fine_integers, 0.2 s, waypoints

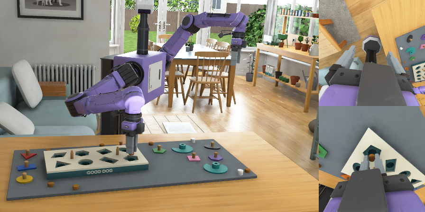R 271 -601 82, 0 -1 -100, -5 -100 1, 19. L 530 94 367, 0 0 -100, 0 -100 0, 94. Base. Camera 852 -1922 658, -33 91 -26, 94 35 5
27052,-60106,8185,31335,-716,11,1948,53028,9424,36690,-31415,-4,1,9400,0,0,0

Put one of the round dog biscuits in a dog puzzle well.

26890,-60214,7415,31334,-730,-2,1617,53052,9433,36678,-31421,-15,-3,9400,5,0,-5
